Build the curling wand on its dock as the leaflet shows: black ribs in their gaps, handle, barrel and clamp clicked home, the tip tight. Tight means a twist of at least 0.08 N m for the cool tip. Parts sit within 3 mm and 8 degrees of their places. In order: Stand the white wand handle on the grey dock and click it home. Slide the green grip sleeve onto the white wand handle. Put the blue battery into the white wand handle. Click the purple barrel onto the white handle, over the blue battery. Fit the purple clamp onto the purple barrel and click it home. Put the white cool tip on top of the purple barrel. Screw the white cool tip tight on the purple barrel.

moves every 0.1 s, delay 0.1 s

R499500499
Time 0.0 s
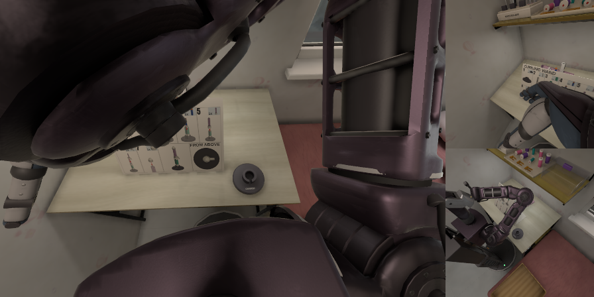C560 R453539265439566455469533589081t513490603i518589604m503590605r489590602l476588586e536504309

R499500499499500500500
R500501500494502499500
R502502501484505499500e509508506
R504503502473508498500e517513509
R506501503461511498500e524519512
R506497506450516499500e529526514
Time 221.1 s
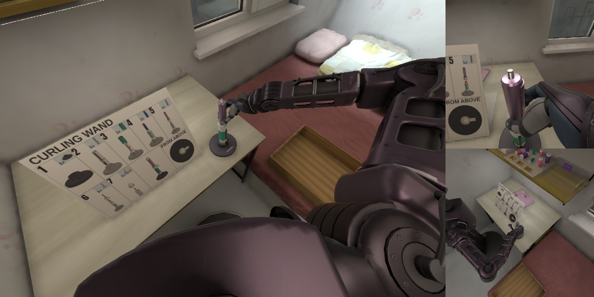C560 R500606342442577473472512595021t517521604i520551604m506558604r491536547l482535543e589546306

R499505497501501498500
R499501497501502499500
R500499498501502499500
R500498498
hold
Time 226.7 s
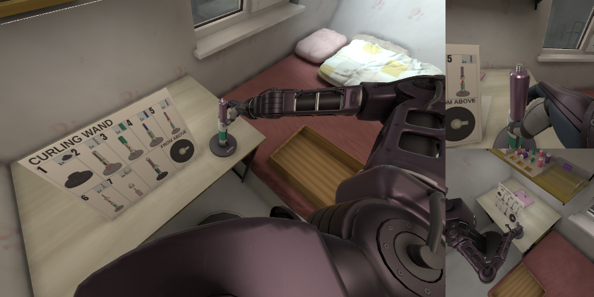C560 R501606341442580486476500597027t512518605i520555604m506560606r491535547l482535543e592551302

hold
hold
R499505499
R499503499
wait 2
Rt502513497i499498500m499491497
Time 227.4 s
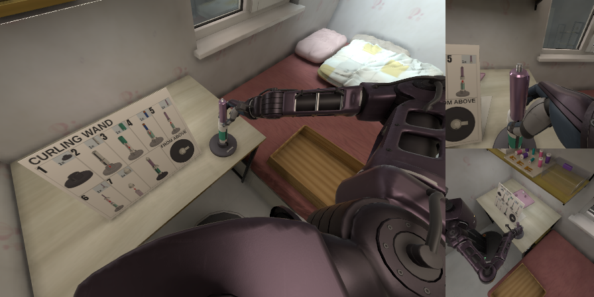C560 R501606341442580486476500597028t512518605i520555604m505561606r491535547l482535543e592552302

Rt501504499i500499500m500497499
Rt500499500i500501500m500501500
Rt500497500i500503500m500503500
Rt500495500i500506500m500505500
Rt500488500i500517501m500512499r500500503l500500501
Rt501491500i500520501m500509499r500499503l500498505
R499501500499500499500i499517500r500499506
Ri499504500m500501500l500499502
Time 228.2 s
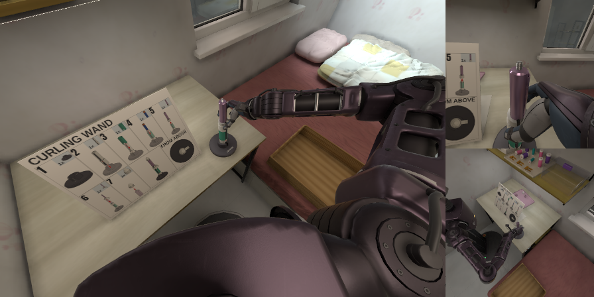C560 R501607341443581485476501597054t512507605i521574605m506572605r491534551l481533547e592551302

Ri499498500l501500501
R500499499r500500502l501500501
R503496500t500501500i500497500l501499502
R507491501l500500501
R514482502r500500501l500500501
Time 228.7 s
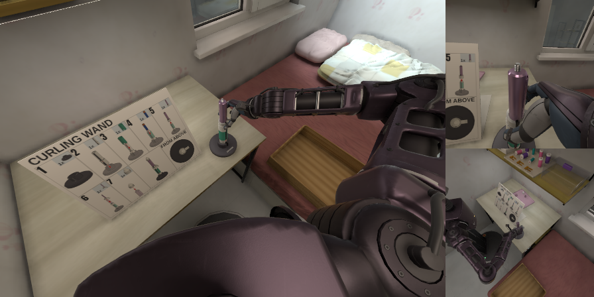C560 R502606341443581485476502597053t513507605i520572605m506572606r491534554l482532549e592551302

R521475504l500500501
R527472507501499498500
R529474509503496495500
R532480513506491489500e510480485
R534486517509486484500
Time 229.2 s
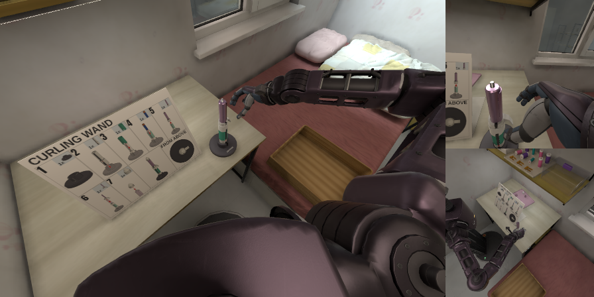C560 R514594345447584485473500596052t513507605i520571605m506572606r491534555l482532550e599543295

R532493519512482482500
R528499519514480482500
R522508520515478483500
R517515522515476484500
R512523523514475486500
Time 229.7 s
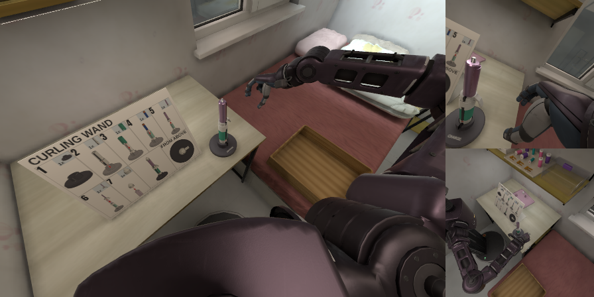C560 R530595356480598494440492580052t513507605i520571605m506572606r491534555l482532550e599540294

R509528524514475488500
R506532525514474490500
R503535525515473491500
R501537525515473493500
R500537524514474494500
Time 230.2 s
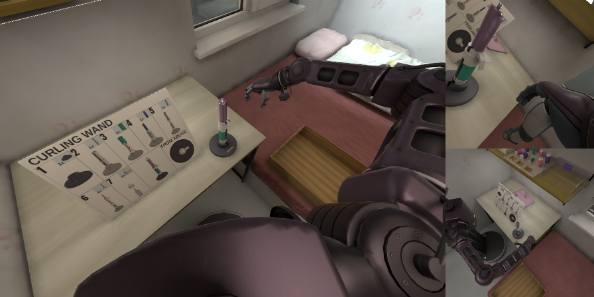C560 R534609367494599510413490548052t513507605i520571605m506572606r491534555l482532550e594546301

R500532520512478495500
R499525516510482496500
R499516510507488498500
R498508504504494499500
R499502501
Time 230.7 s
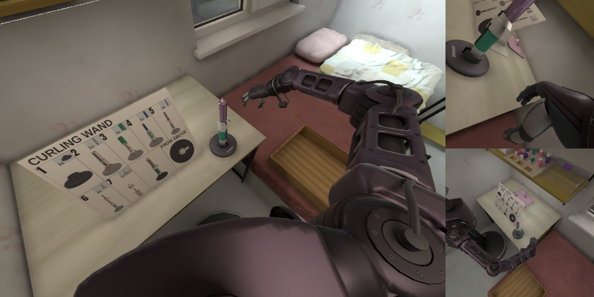C560 R534622376494597524402490518052t513507605i520571605m506572606r491534555l482532550e585560307

hold
hold
R499499499500499500500
hold
hold
hold
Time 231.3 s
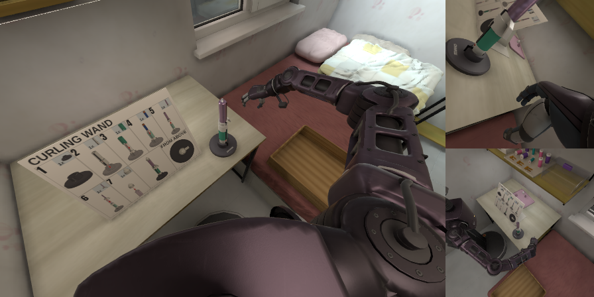C560 R534622377494597524402490516052t513507605i520571605m506572606r491534555l482532550e585561308

hold
hold
R500499499
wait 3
B501500502
B503500509
R499499499 B507501519
B511501530
B515502539
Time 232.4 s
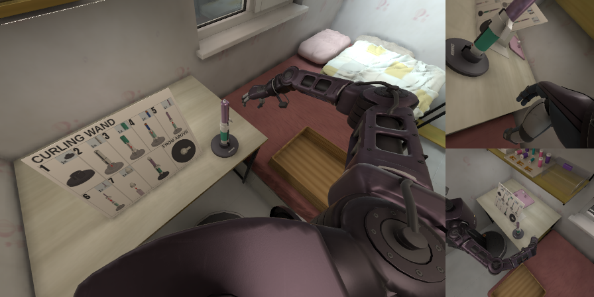C560 R534622377494597524402490516052t513507605i520571605m506572606r491534555l482532550e584561308

B518502548
B521503556
B524503564
B526503571
B528504576
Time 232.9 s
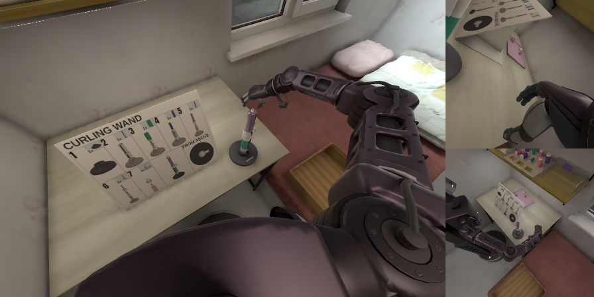C560 R534622377494597524402490516052t513507605i520571605m506572606r491534555l482532550e584561308

B530504580
B531504582
B531504586
B531505586
B531505585
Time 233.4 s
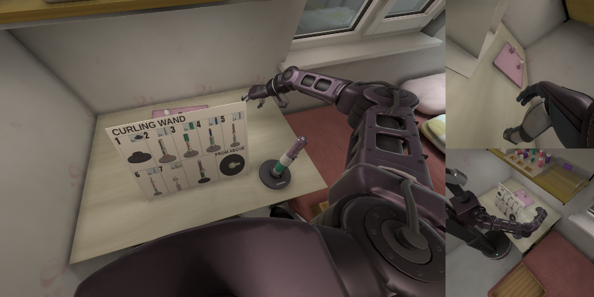C560 R534622377494597524402490516052t513507605i520571605m506572606r491534555l482532550e581561311

B531505584
B530504581
B528504574
B526503568
B523503563
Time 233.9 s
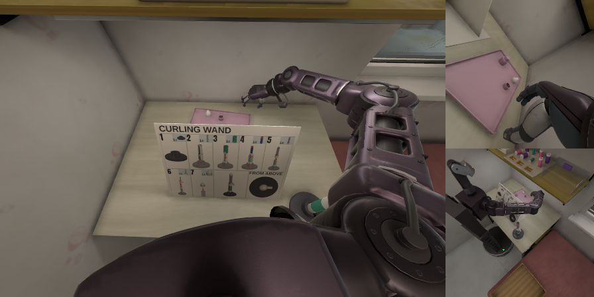C560 R534623376494597524402490516052t513507605i520571605m506572606r491534555l482532550e585560307

B520503556
B517502548
B514501538
B511501528
B507501517
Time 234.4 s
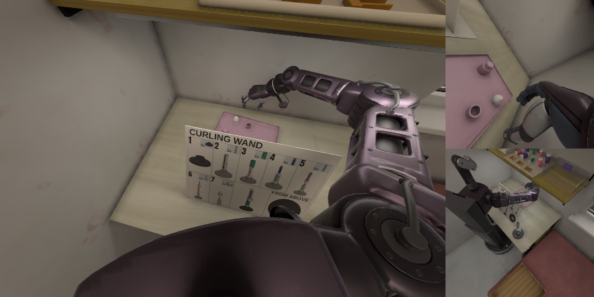C560 R534622376495597524402490516052t513507605i520571605m506572606r491534555l482532550e585560307

B503500507
hold
hold
hold
hold
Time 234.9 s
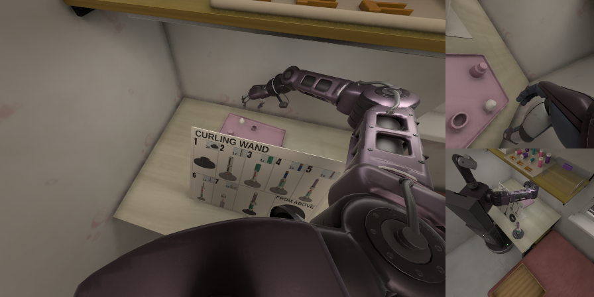C560 R534622377494597524402490516052t513507605i520571605m506572606r491534555l482532550e585561307

R497501499498502500500i500499500
R495504497496504501500t500505500i500497500m500497499
R492508496493509503500t500503500m500497500
R488511495489513504500t500507499i500496500m500496499
R485514495485518505500t499500500i500499500m499500500
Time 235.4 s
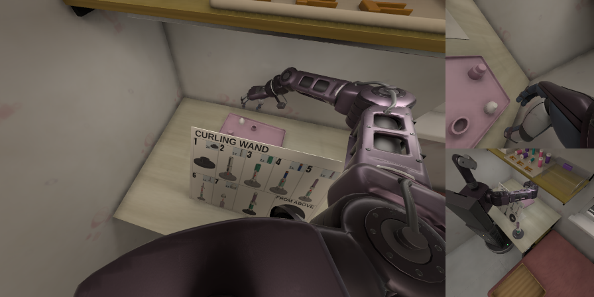C560 R532624376494598520403489523047t513510605i520569605m505570605r491534555l482532550e584561308

R484515496483521505500t500499500m500499500
R486514498483522504500
R488511499483522502500t500499500
R491508500485519502500
R493506499488515502500e489496508
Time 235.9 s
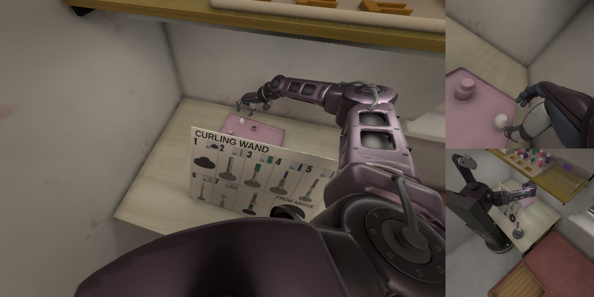C560 R526631374489599495417494556046t513510604i520568605m505568605r491534555l482532550e578562311

R496504499493509501500
R498501500497504500500
R499500499499501500500
R499500499
hold
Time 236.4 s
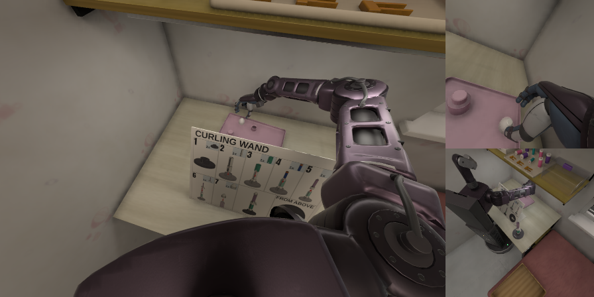C560 R524633374486598485427500568045t513510604i520568605m505568605r491534555l482532550e575561314

hold
hold
R499502499t500503500i500499500m500499500
R499507498t500509499i500496500m500496499r500500499l501501499
R500514498t500503500i500498500m500498500r500499500l501500500
R500520499t500509499i500495500m500495499r500500499l500500499
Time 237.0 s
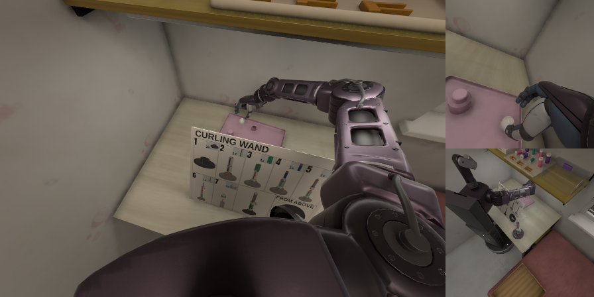C560 R524635374486598485427500568039t513515604i520566605m505566605r491534555l482533549e575562314

R500523499t500497500i500500501m500500501r500500501l500500501
R499522499i500501500
R499515499i500502500
R499508499
R499503499
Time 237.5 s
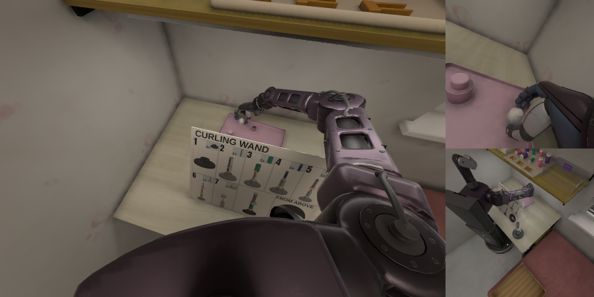C560 R524645374486598485427500568040t513513604i520566605m505566606r491534556l482533550e571570313

hold
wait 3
Rt500505501i500495500m500494500
hold
Rt500505500i500495500
Rt500505500i500495500m500494500
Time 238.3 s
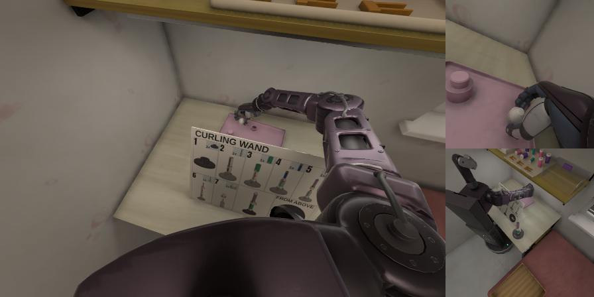C560 R524646374486598485427500568034t513516605i520563605m505562606r491534556l482533550e571570313

Rt500505500i500495500m500494500
Rt500504500i500495500m500494500
Rt500499500i500495500m500499499
Ri500495500m500500499
Ri500495500
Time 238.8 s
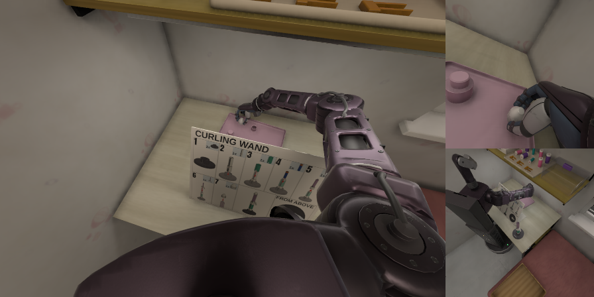C560 R524646374486598485427500568025t513519605i520556605m505557606r491534556l482533550e571570313

Rt500507499i500499499m500496499
Rt501513498i499498499m500494499r500500498l500500498
Rt501511498m500495499l501500498
R500497499t501511498i499496499r500500497
R500493499t501511498m499494498l501501498
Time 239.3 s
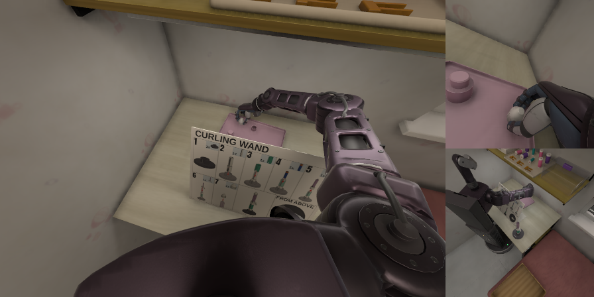C560 R524646374486598485427500568023t513520605i520555605m506556606r491534554l482533549e571570313

R500485498t500512497i499494498r500500498l501500498
R499475496500497502500r500500498
R500467492501492503500r500500498l500500498
R501464487501486505500i500495499r500500498l500500498e516485495
R502466484500482505500m500493497r500500498
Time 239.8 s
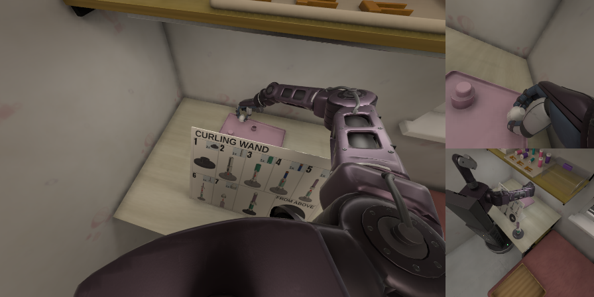C560 R524637372485598484424498565023t513520605i520555605m505556606r492534552l483533546e575566312

R502471483500482504500t501513497i499494499m500492497r500500498l500500498
R501481486499486503500t501515496i499493498r500501498
R500489492499492502500t501516496m500492497r500501498l500501499
R499495496499496501500t501513497i499494498l500501499
R499498498500498500500t501511498i499495499m500494498r500501499
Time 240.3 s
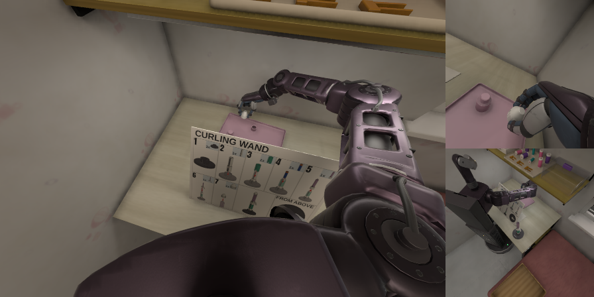C560 R525625366483596480410493544022t513520605i520554605m505556605r492535548l482534544e580562311

Rr500501499l500501499
hold
hold
hold
B499500498
B498498493
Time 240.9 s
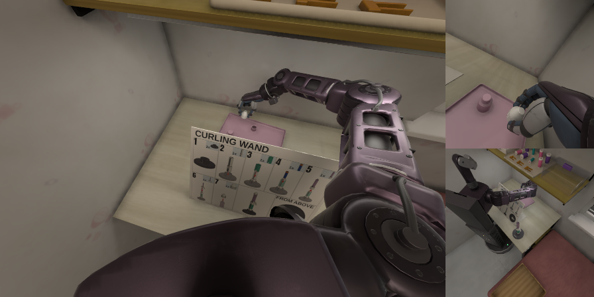C560 R525625366483596480410493543023t513520605i520554606m505556605r492536547l482535543e580562310

B495496484
B493494475
B490493466
B487491458
B485489451
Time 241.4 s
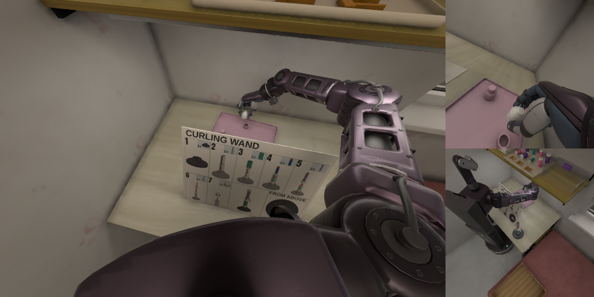C560 R525625366483596480410493543023t513520605i520554606m505556605r492536547l482535543e580562310

B483488443
B481487437
B478485431
Rt500511497i499495498 B477484426
B475483421
